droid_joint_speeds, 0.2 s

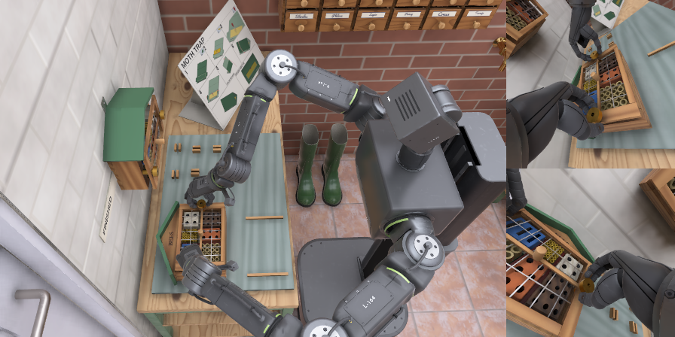R joints 114 19 -122 99 66 -59 93, 581 -44 921, 3 0 -100, 100 -7 3, 26, tips 12 20 104, 20 58 105, 5 58 105, -8 36 47, -18 35 42. L joints 98 44 -105 85 117 -48 -33, 583 142 919, 1 -1 -100, -42 91 -1, 25, tips 14 -20 104, 21 -57 106, 4 -58 105, -8 -33 52, -18 -33 47. Torso joints 647. Base. Camera 457 539 1953, -3 -56 -83, -100 4 1

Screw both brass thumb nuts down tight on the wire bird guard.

[-0.04, 0.36, -0.06, -0.14, 0.71, 1.20, -2.33, 0.66, 0.000, -0.006, 0.000, 0.000, 0.000, 0.000, 0.000, 0.000, 0.000, 0.000, 0.000, 0.000, 0.000, 0.000, 0.000, 0.66, -0.10, -0.83, 0.71, -1.97, 0.40, 3.58, 0.65, 0.000, 0.000, 0.000, 0.001, -0.004, -0.005, 0.000, 0.000, 0.000, 0.000, 0.000, 0.000, 0.000, 0.000, 0.000, 0.001, 0.000, 0.000, 0.00]
